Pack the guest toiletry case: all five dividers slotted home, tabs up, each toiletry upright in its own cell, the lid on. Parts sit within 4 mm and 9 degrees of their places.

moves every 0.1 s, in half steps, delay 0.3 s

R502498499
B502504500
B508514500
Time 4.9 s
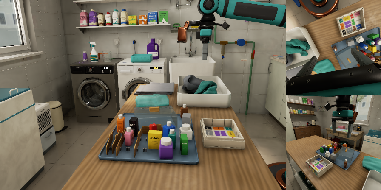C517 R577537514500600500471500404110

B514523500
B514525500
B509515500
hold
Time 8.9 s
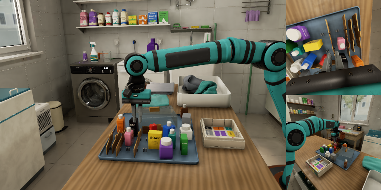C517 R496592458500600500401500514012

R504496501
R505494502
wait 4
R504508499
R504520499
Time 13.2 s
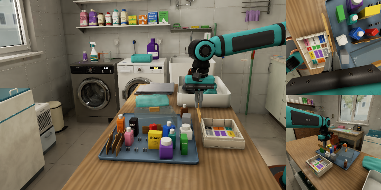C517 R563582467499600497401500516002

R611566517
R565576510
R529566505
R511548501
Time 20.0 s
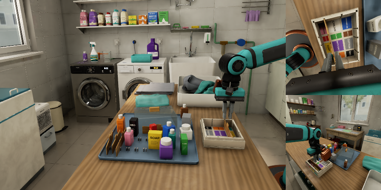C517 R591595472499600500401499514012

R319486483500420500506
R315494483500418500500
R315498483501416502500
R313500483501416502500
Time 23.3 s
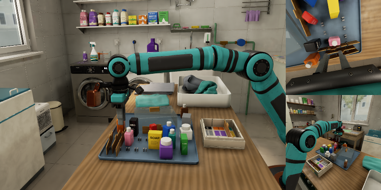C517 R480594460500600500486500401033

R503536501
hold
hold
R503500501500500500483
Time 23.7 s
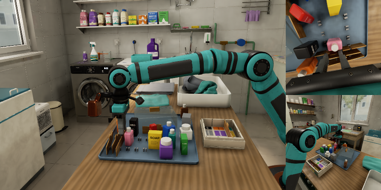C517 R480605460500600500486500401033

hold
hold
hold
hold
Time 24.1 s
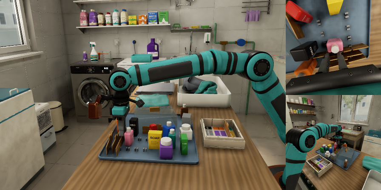C517 R480606460500600500486500401023

R503498501500500500490
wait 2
R503482501
R503464501
R503428501
R507396502
R520368504
R542360507
R587382513
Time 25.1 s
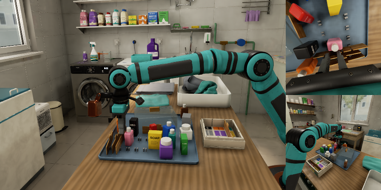C517 R480603460500600500486500401023

R631418519498500501500
R666452524
R684476524496502501500
R688488525
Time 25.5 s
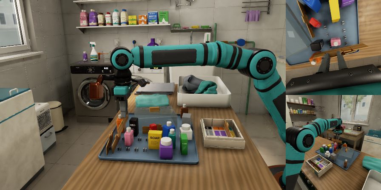C517 R484584461500600500486500401023

R689496527
R691498526497502499500
R691498528
R691498528496502499500
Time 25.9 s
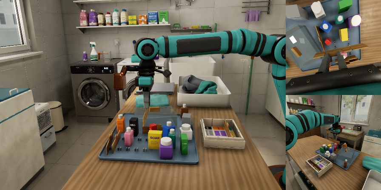C517 R509578464499600499485499401023

R691498526
R691500526
R689506527497502499500
R680522525
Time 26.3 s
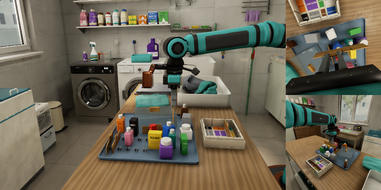C517 R537578468499600498484497401023

R665542524498502501500
R618564517
R571578510
R531568504
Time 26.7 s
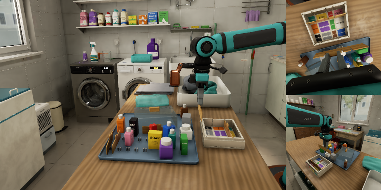C517 R565579472499600496484496401023

R511550501
R506526500
hold
hold
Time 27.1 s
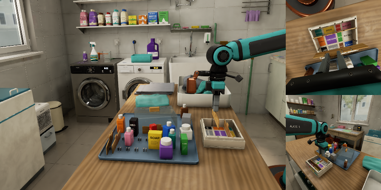C517 R580590475498600495483495402023

hold
hold
hold
hold
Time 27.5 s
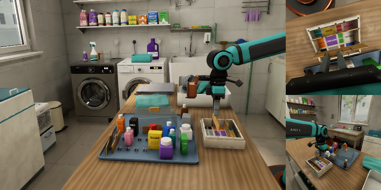C517 R580593475498600496483495402023

R500500500
R500502500
R500506500499500498500
R500508500
R500510500
R502512499
R503510501
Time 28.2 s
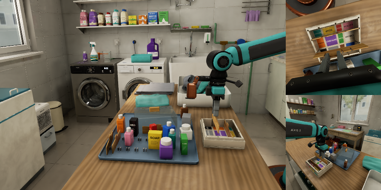C517 R580594475499600495483495402023

R503508501503500501500
R503506501
R503506501506500500500
R502506499
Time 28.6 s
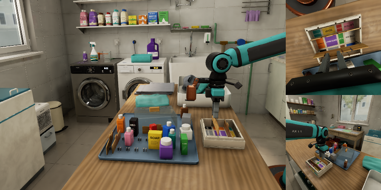C517 R580596475499600495483495402023

R501506497506500498500
R499508498506500498500
R502510499
R502512499
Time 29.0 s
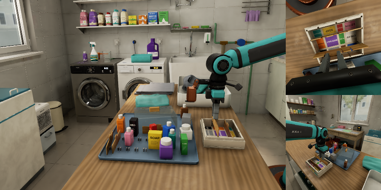C517 R580597475499600498483498401023

R502514499
R502514499
R503514501
R503514501
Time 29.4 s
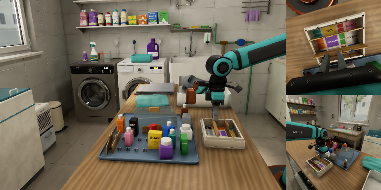C517 R580599474500600500483500401023

R503514501
R502514499
R502514499
R502514499
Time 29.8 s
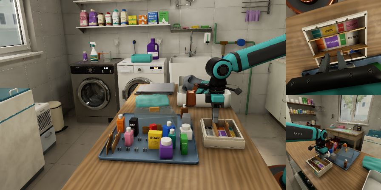C517 R580602474500600500483500401023

R502514499
R503512501
R503512501
R503510501
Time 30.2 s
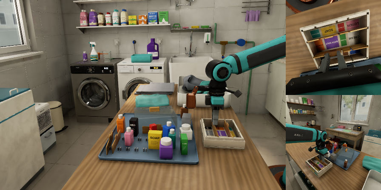C517 R580604474500600500483500401023

hold
hold
hold
R502498499
hold
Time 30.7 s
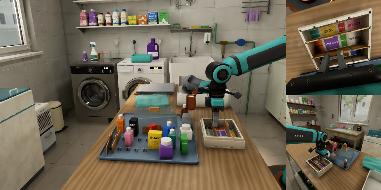C517 R580606474500600500483500401023

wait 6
R503498501500500500510
hold
hold
hold
R502494499
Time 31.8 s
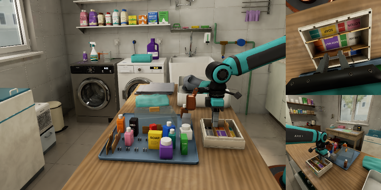C517 R580606474500600500483500401033

R500482500
R500464500
R496434501
R482410502500500500492
R440402504
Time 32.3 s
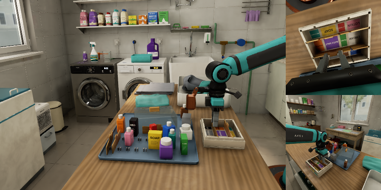C517 R580605474500600500483500401033

R394412506500498500486
R355436509
R331460511500496500500
R320480511
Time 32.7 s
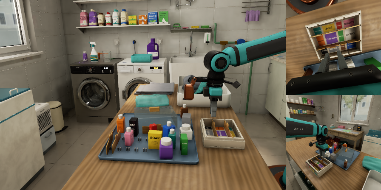C517 R576592475500600500483500401016

R317492509501496502500
R317504509
R328512510501496502500
R353524510
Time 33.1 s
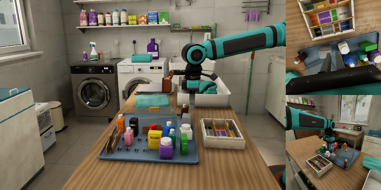C517 R551586476501600500485500401015

R387530509
R428530506
R461524503
hold
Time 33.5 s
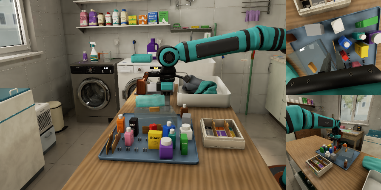C517 R526588477500600500486500401015

R496506501
hold
hold
hold
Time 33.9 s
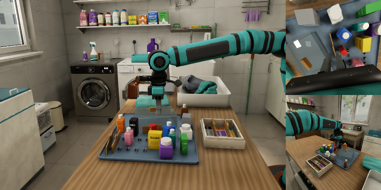C517 R519592477500600500487500401015

hold
R503508501
R503520501
R503542501
R503560501
R503572501
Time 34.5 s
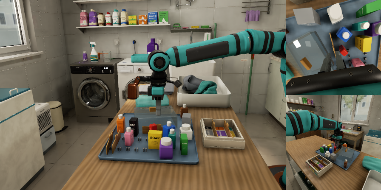C517 R518592477500600500487500401015

R503574501
R503564501
R503548501
R503528501
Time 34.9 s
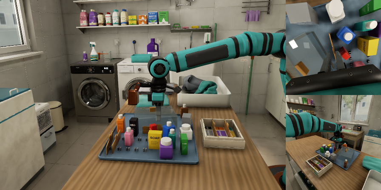C517 R519600477500600500487500401015

R503514501
hold
R502500499498500501485
hold
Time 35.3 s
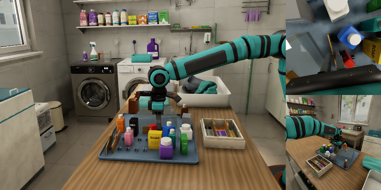C517 R518609477500600500487500401015

hold
R503496501500500500500
hold
hold
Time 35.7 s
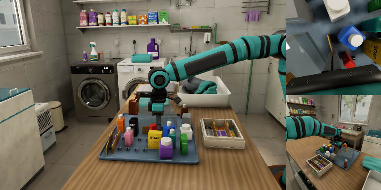C517 R519610477500600500487500401003

R503482501
R503466501
R503434501
R504404501
R513374502
R532360502
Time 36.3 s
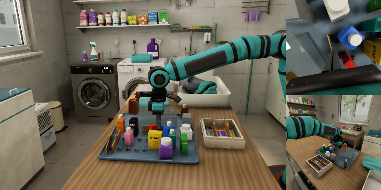C517 R519609477500600500487500401002

R575380504501500502500
R620412506
R659448507501502504500
R676472508499502504500
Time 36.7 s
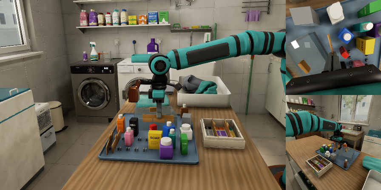C517 R520593477500600500487500401002

R682488508499504504500
R683496510499502504500
R683502510501504504500
R683508510502502506500
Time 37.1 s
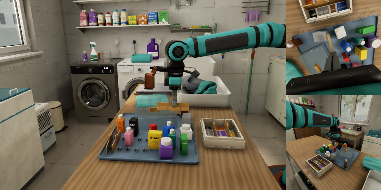C517 R539582478498600500486500401002

R676526508
R661546507501502504500
R616566505
R571574503
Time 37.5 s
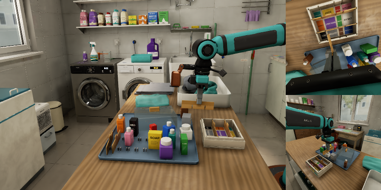C517 R566582480495600501484500401002

R532564502
R513546502
hold
R504510501
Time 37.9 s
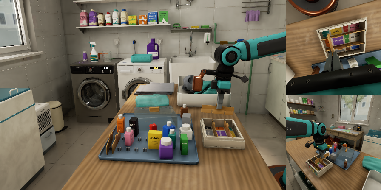C517 R586590481493600501484500401002

hold
hold
hold
hold
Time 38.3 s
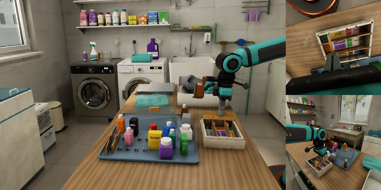C517 R588596481494600501483500401002

hold
R502498499
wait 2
R502500499
R502504499
R502508499
R502510499
R502512499
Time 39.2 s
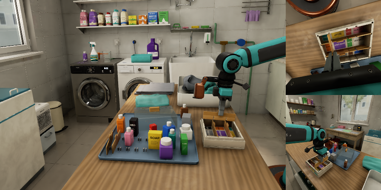C517 R588597481494600501483500401002

R502512499
R504510499
R504508499499500498500
R504508501499500496500
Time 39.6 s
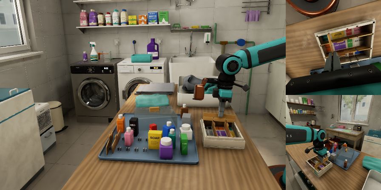C517 R588598481494600501483500401002

R503506501497500492500
R500508500499500492500
R500506500499500490500
R500508500
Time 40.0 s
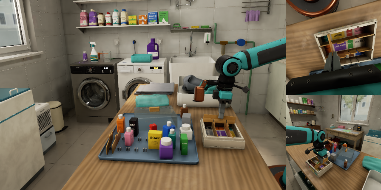C517 R588600480495600501483500401002

R500510500
R502512499
R502514499
R502514499
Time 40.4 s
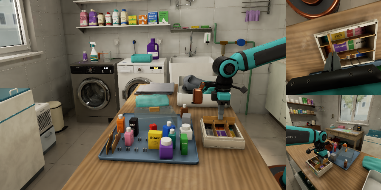C517 R588602481499600500483500401002

R502514499
R502514499
R502514499
R502514499
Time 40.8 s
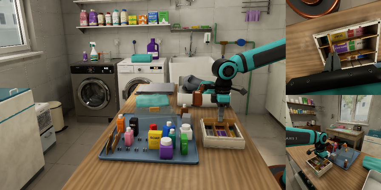C517 R588604481500600500483500401002

R503516501
R503516501
R503514501
R500512500
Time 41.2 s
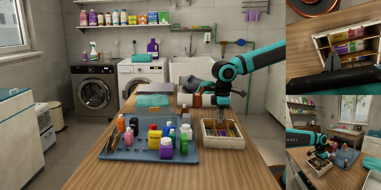C517 R588606480500600500483500401002

R500512500
R500510500
R502506499
hold
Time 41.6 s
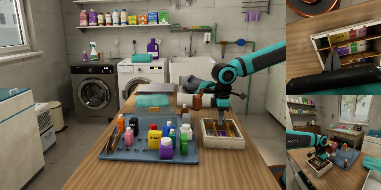C517 R588609481500600500483500401002

hold
R502498499
hold
hold
hold
R502498499500500500510
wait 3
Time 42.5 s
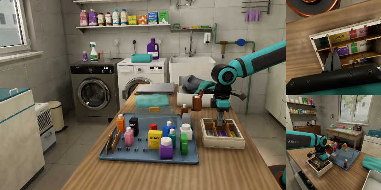C517 R588609481500600500483500401006

R503492501
R502480499
R500456500
R500422500
R484396497500504500500
R447384488500514500500
